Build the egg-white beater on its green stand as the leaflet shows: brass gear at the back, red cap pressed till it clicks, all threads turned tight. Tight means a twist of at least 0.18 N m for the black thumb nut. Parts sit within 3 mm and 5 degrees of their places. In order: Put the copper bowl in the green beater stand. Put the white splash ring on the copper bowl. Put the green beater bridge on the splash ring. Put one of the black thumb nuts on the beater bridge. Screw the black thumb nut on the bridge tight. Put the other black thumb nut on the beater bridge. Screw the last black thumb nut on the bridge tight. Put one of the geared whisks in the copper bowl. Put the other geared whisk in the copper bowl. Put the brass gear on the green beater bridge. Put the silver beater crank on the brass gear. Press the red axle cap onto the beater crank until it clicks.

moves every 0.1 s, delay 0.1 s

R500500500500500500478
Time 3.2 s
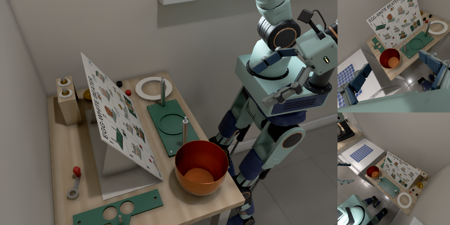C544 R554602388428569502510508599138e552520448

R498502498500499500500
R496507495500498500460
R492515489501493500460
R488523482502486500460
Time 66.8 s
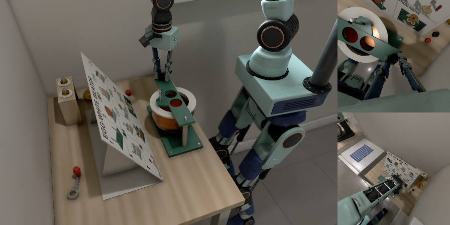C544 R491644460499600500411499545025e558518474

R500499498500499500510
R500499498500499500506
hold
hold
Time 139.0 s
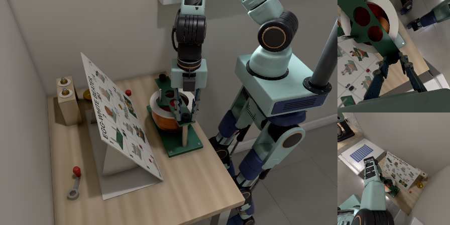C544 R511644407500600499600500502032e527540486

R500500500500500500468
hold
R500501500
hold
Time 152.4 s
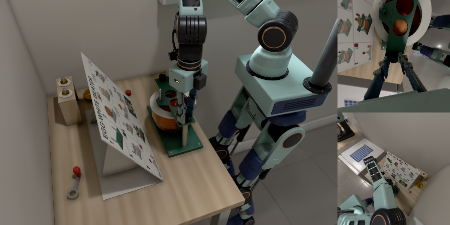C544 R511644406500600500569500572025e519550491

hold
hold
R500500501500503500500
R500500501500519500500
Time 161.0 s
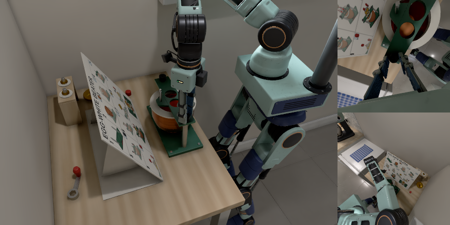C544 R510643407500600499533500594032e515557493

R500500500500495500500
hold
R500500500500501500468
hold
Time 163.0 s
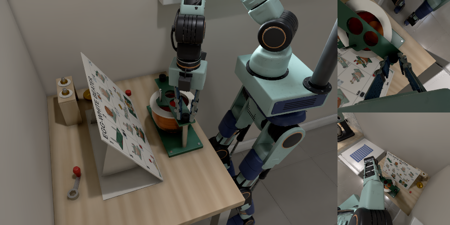C544 R510643406501600499591499458027e530535483

R501500500500537501500
R501499500500519501500
hold
hold
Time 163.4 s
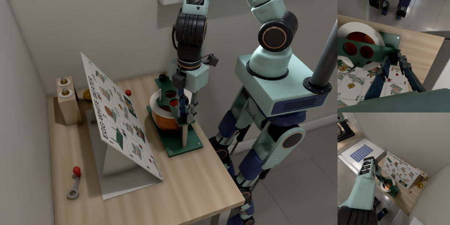C544 R511644407500600499572500430024e535531480

R500499500500519500500
R500499500500538500500e513488488
R500499500500547500500
R500500500499548500500
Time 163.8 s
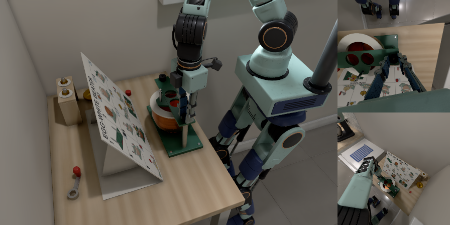C544 R511643406500600500535500406027e539527476

R500500500500547500500e518487484
R500500500500548500500
R500499500500547500500
R500499500500547500500e513491486
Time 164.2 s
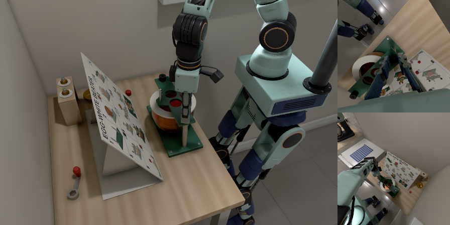C544 R511643406500600499466499406026e547522468

R500500501500547500500
R500500501500547500500
R500500501500546500500
R500499501500544500500e509496491
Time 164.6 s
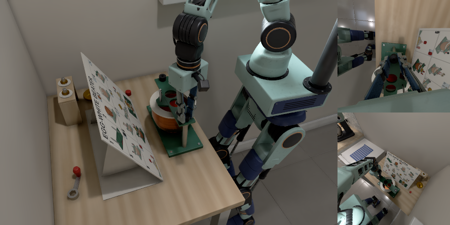C544 R510644406500600499414500449026e552519462

R500499501500528500500
R501499501500511500500
hold
hold
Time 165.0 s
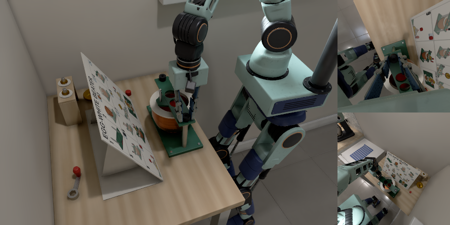C544 R510643406500600499404500472026e553518461

R501500500500500500510
R501500500500500500506
hold
hold
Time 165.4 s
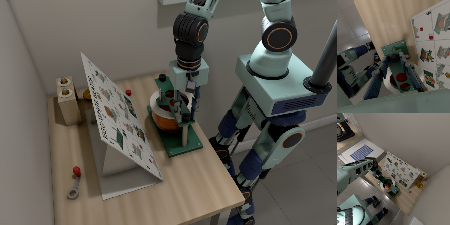C544 R511643406500600499404500473032e553518461

R499500500500496500500
R500500500500478500500
R500500500500459500500
R500500500500449500500e488506514
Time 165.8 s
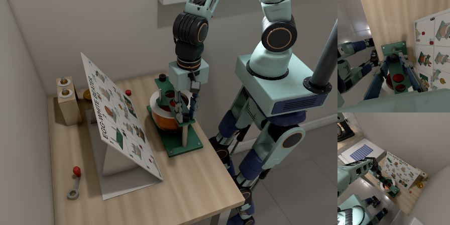C544 R511643406500600499418500443032e552519463

R500500500500448500500
R500500501500448500500e485508517
R500500500500449500500
R500500500500449500500e482512518
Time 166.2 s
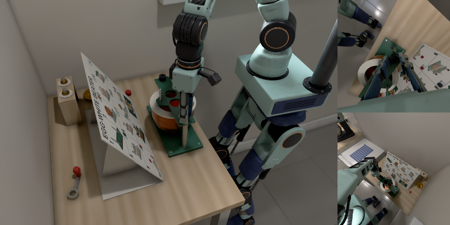C544 R511643407500600499482499402032e545522470

R500500500500448500500
R500500500500448500500e480516520
R500500500500447500500
R499501500500448500500
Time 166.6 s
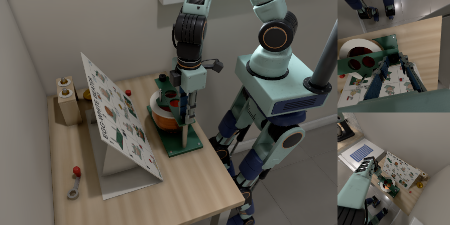C544 R511643406500600499556499417032e537529478

R500501500500451500500e480519517
R500500500500469500500
hold
hold
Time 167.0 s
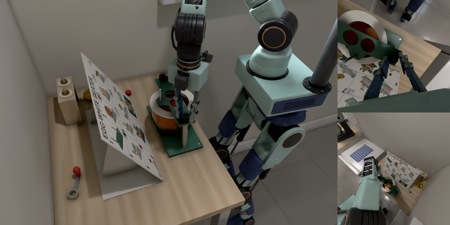C544 R510643407500600499588500452032e532534483

R500500500500500500468
R500500500
hold
hold
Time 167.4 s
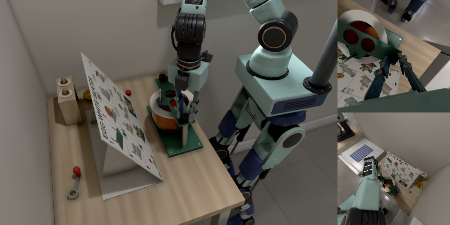C544 R510643407500600499588500452026e532534483

R500500500500504500500
R500500500500520500500
R500500500500537500500e514486488
R500500499500545500500
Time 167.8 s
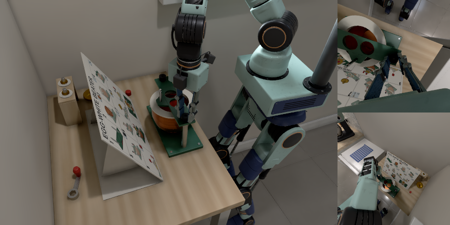C544 R510643406500600499571499430025e535531480

R500500500500547500500e518484483
R501500500500548500500
R500500500500548500500e518486482
R500500500501547501500
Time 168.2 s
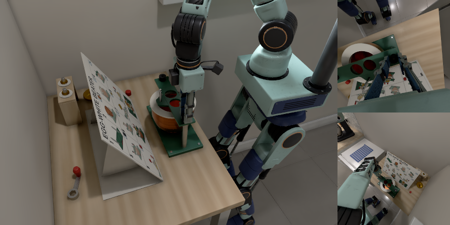C544 R511643406501600499509499400026e542525473

R500500500501547501500e517489482
R500499501500547500500
R500499501500547500500
R500500501500548500500e512493487
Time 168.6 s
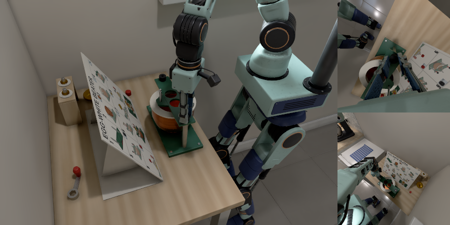C544 R510643406500600499443500418026e549520466

R500500501500544500500
R500499501500528500500
R500499501500511500500
hold
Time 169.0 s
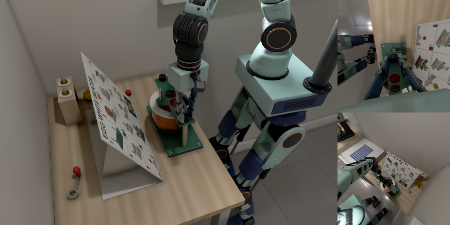C544 R510643406500600499415500448025e552519463

hold
R501499501500501500510
R501499501500501500508
hold
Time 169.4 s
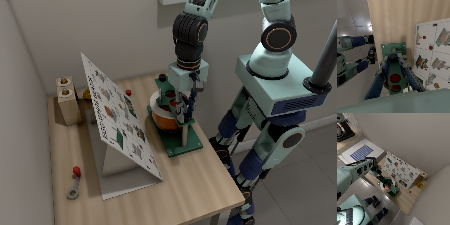C544 R511643407500600499414500449032e552519463

R500500499
hold
hold
hold
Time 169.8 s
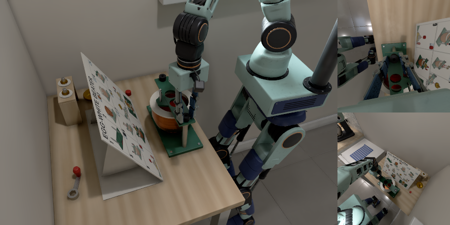C544 R511643406500600499414500449033e552519463

hold
hold
R500502500
hold
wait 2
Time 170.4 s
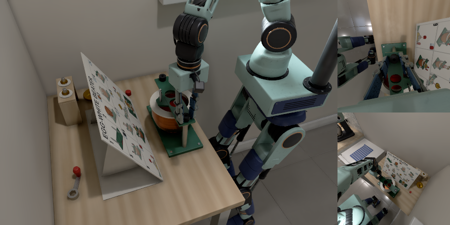C544 R511644406500600499414500449033e552519462

R500493500
R499487500500499500500
R494482502501495501500
R486481504503490501500
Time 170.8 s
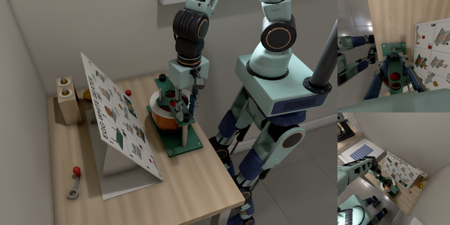C544 R510639407499600500416499446033e555518463

R473481507506479501500
R463483511508469502500e477510507
R457483512510463502500
R455482513512461501500
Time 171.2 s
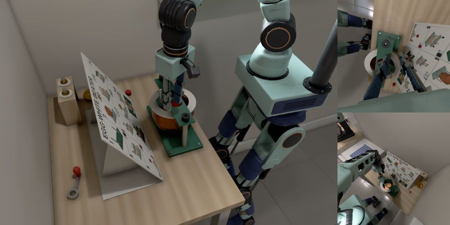C544 R495631411495599509444505417033e548521465

R454480512513462499500
R453478512513463498500e473516502
R453476512512465497500e474517501
R454476512513466497500e476517498
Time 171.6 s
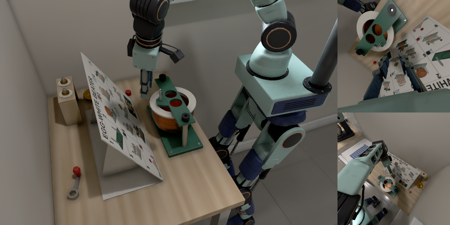C544 R475621417489597523496522403033e536528466

R454476512513467496500
R453477511513468495500
R453479511514469494500
R452481510515469493500
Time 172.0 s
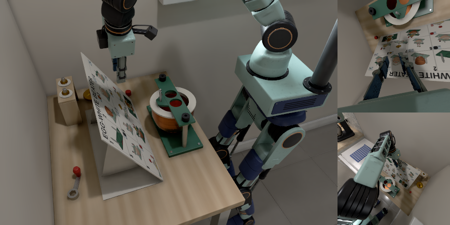C544 R455611422483592534544538419033e526536463

R451484510515469493500
R450487511516468492500
R449492512517468490500e476530477
R448498512518467488500e477534475
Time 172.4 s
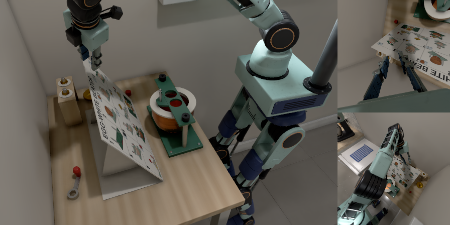C544 R434606427478586546580543458033e515547454

R451507514519467487500e481534475
R455515515521467487500e483533477
R460526515521469486500
R466535515520471486500
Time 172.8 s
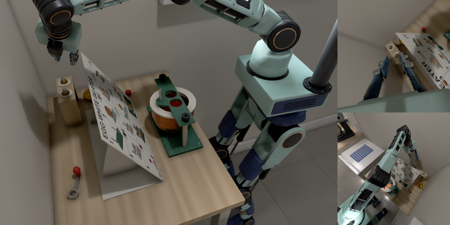C544 R415612434472577557596527510033e507563443

R472542516517475487500
R478545515514480489500
R484546514511486492500
R489543512507491495500
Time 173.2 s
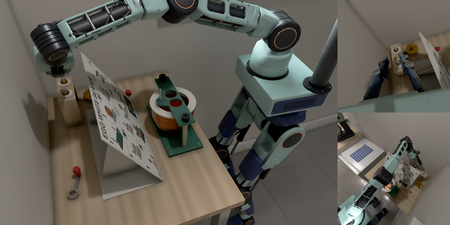C544 R406631441468569564591504542033e503574442

R494531509503495498500
R498520506501497499500e496506508
R500509502e497504507
Re499500502
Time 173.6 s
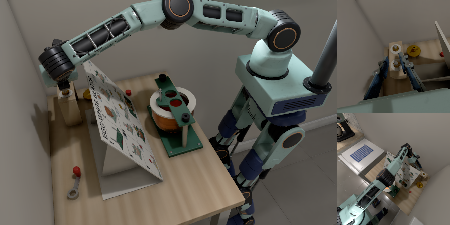C544 R404640444466568565589500546033e501578445

hold
hold
R500508500
R500516501
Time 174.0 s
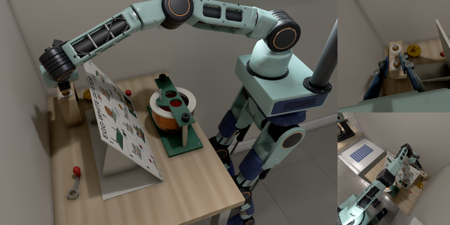C544 R404642444466568565589501546033e501578445

R500518501
R500514500
R500508499
hold
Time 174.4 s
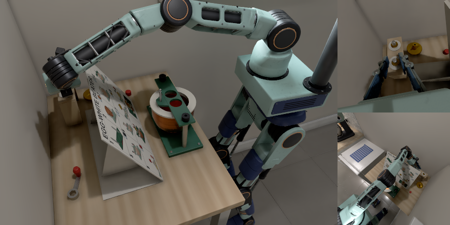C544 R404648444466568565589500546033e501581445

hold
R500500500500501500466
hold
R500500500500500500500
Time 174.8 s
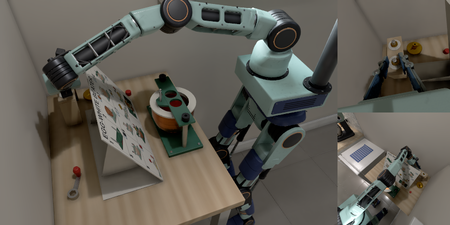C544 R404648444467568565589500545027e501581444

hold
hold
hold
hold
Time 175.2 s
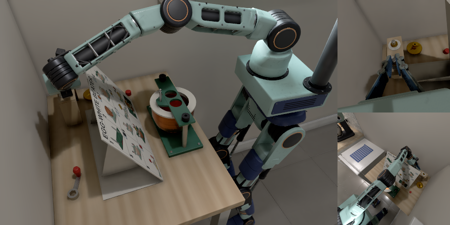C544 R404648444466568565589500546012e501581444

hold
R500492500
R500483500
R500469500
R500457500e505484501
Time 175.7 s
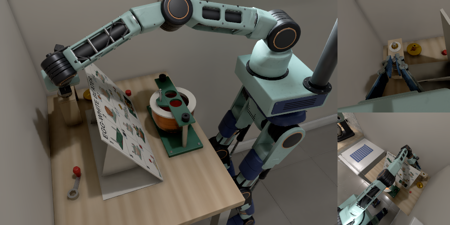C544 R404640444466568565589501546012e502578444

R501450500e506483500
R501448501e506484496
R501450499500499500500
R504453498501497500500
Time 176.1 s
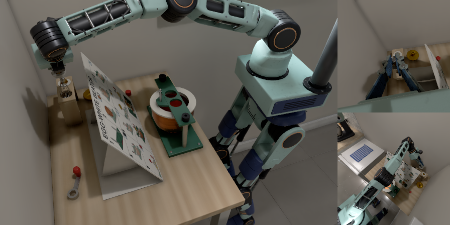C544 R404619444466569564589501546012e504570443

R511453495501495500500
R518451493500493501500
R522450493500493500500e520460518
R524450493500494499500e519466513
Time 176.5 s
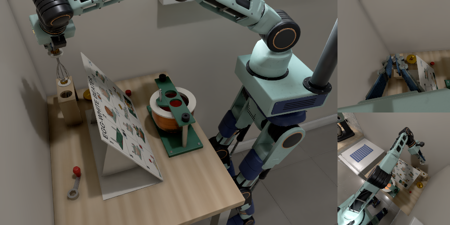C544 R411598442459568561584501555012e512554449

R527453494e521470510
R533459496
R541471498500500500500
R548485500
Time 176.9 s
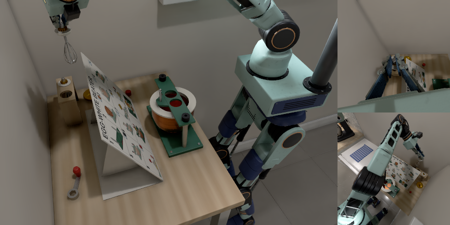C544 R425580439457568560582501557012e522539454

R552499502
R554510503e534473519
R553518504e533477517
R552522504e532479511
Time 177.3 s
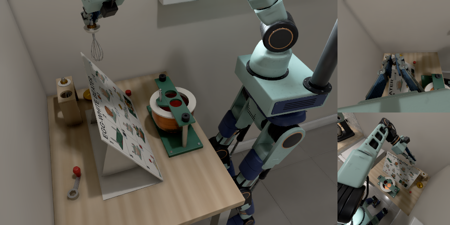C544 R448583441456567560581501558012e538526463

R550524502e532482506
R550525501e532484502
R549526501
R549526499
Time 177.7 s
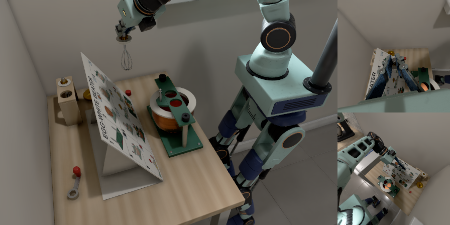C544 R470593441457567560582501558012e553518464

R549527497
R548526496
R546526494
R542523493e514496494
